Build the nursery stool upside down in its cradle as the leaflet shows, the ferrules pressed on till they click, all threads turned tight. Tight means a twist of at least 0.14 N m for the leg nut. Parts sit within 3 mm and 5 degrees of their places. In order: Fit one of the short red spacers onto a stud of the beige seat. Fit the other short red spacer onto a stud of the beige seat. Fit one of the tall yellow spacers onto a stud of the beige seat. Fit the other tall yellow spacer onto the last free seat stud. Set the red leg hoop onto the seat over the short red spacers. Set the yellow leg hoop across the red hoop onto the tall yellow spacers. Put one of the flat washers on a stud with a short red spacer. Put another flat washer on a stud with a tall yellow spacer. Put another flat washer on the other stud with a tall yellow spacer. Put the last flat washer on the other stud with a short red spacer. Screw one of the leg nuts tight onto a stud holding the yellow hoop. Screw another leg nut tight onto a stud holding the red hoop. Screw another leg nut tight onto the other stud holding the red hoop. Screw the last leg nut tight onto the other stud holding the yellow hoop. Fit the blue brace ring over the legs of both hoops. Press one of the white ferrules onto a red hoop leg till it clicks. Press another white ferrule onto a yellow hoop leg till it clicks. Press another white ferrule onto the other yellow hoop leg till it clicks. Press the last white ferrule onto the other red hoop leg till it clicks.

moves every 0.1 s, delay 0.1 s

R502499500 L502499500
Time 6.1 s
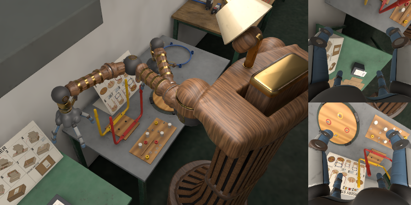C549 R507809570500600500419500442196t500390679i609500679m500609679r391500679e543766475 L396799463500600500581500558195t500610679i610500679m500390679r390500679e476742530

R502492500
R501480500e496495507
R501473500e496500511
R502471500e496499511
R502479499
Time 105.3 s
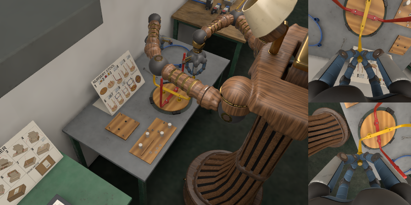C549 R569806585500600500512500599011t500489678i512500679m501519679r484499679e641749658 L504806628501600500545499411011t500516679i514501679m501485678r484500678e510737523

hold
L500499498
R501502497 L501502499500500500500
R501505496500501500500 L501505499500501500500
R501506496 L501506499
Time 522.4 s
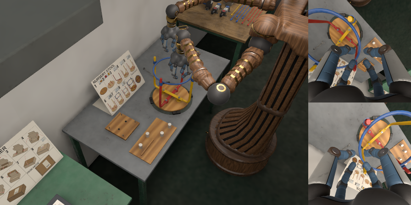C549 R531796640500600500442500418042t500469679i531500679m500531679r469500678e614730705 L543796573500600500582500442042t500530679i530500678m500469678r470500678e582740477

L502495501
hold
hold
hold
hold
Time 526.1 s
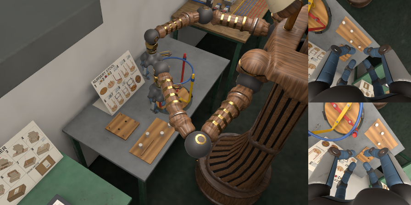C549 R499793567500600500442500418042t500469679i531500679m500531679r469500678e582728631 L511793500500600500582500442042t500530679i530500678m500469678r470500678e549738404

Le503473497
Le502470499
Le502471500
Le502471501
Le503472501
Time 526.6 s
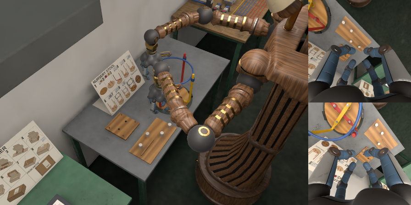C549 R499793566500600500442500418042t500469679i531500679m500531679r469500678e582728631 L511793499500600500582500442042t500530679i530500678m500469678r470500678e551724403

Le503470503
Le502472505
Le502472506
Le502477505
hold
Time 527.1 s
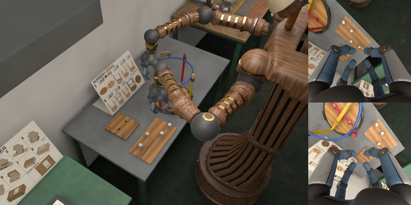C549 R499793566500600500442500418042t500469679i531500679m500531679r469500678e582728631 L511793499500600500582500442042t500530679i530500678m500469678r470500678e553706405

hold
hold
R510499509i499500500 L504508505
R520499520t500502499i496500498m500497499r502500499 L508518511t500498499i498500499m500502499r502500499
R529500532t500507497i489500495m500490496r510500496e517502537 L511529517t500494497i491500496m500509496r509500496e482516510
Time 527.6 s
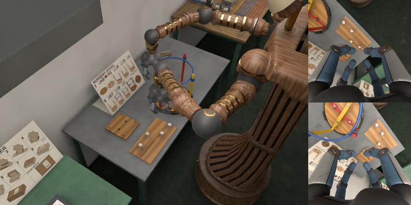C549 R501793568500600501443501418042t500469679i531500679m500531679r469500678e583728633 L511794500500600500582500442042t500530679i530500678m500469678r470500678e552704406

R535500539t500501499i497500499m500498499r502500499e522501543 L512537521t500499499i498500499m500502499r502500499e478520513
R538500541t500505498i492500497m500492497r508500497e526502544 L513541522t500496498i493500497m500507497r507500497e476526515
R538500541t500497502i506500503m500505503r495500503e528503542 L513543521t500492496i488500494m500512494r512500494e476530517
R538499540t500501500i499500500m500498500r502500500e530503540 L513543521t500489495i484500492m500516492r516500492e477531517
R538499541t500496502i507500503m500506503r494500503e532503538 L513543521i489500495m500511495r511500495e477532521
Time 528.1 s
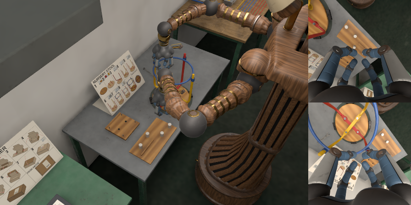C549 R518793588499600500442500418031t500474677i523500676m500524676r476500676e597729658 L517816511501600500582499442025t500524675i521500674m500479674r479500674e541716413

R538500541m500504501e534503536 L513543522t500510506i515500508m500486508r485500508e478533521
R539500542e536503535 L513543522500501501500i518500509r482500509e480536523
R539500542e538503533 L514543522e482535522
R538500542e538503529 L514543522e485538522
R538499541e541503528 L513543522t500501500e487539523
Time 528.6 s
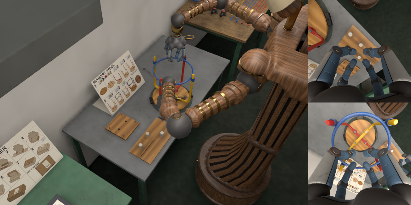C549 R539794611499600500442500418040t500470679i530500679m500529679r470500679e618730680 L524841523500600500581499442037t500529679i528500678m500472679r472500678e529735425

R538500541e543503526 L513543521m500499500e488536525
R538500541e545503524 L512542521e490535525
R538500541e546503522 L511540519501501500500e494535524
R538500541e547503519 L509534514e497528518
R539500541e548503517 L506525508
